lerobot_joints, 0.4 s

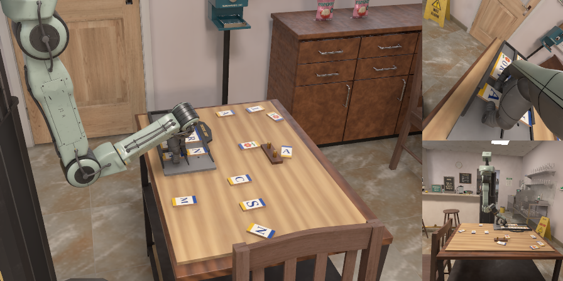R joints -26 1 110 37 -99 -67, 367 281 23, -1 1 -100, -23 97 1, 18, tips 23 30 128, 23 81 130, 8 54 76, -14 52 67. Torso joints 658. Base. Camera 470 -1107 944, 2 85 -52, 100 -1 1
{"j1.pos": -26.1, "j2.pos": 0.5, "j3.pos": 110.2, "j4.pos": 37.0, "j5.pos": -99.2, "j6.pos": -67.3, "grip.pos": 16, "thumb_x.pos": 22.6, "thumb_y.pos": 30.1, "thumb_z.pos": 128.5, "index_x.pos": 23.0, "index_y.pos": 81.4, "index_z.pos": 129.6, "middle_x.pos": 8.1, "middle_y.pos": 53.8, "middle_z.pos": 76.4, "ring_x.pos": -13.7, "ring_y.pos": 52.1, "ring_z.pos": 67.4, "t1.pos": 657.9, "forward.pos": 0.0, "left.pos": 0.0, "turn_left.pos": 0.0}

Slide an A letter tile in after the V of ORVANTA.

{"j1.pos": -26.8, "j2.pos": 0.6, "j3.pos": 109.9, "j4.pos": 37.0, "j5.pos": -98.4, "j6.pos": -66.9, "grip.pos": 3, "thumb_x.pos": 23.2, "thumb_y.pos": 36.1, "thumb_z.pos": 126.0, "index_x.pos": 24.0, "index_y.pos": 74.6, "index_z.pos": 127.6, "middle_x.pos": 8.1, "middle_y.pos": 53.8, "middle_z.pos": 76.3, "ring_x.pos": -13.7, "ring_y.pos": 52.2, "ring_z.pos": 67.5, "t1.pos": 657.6, "forward.pos": 0.0, "left.pos": 0.0, "turn_left.pos": 0.0}
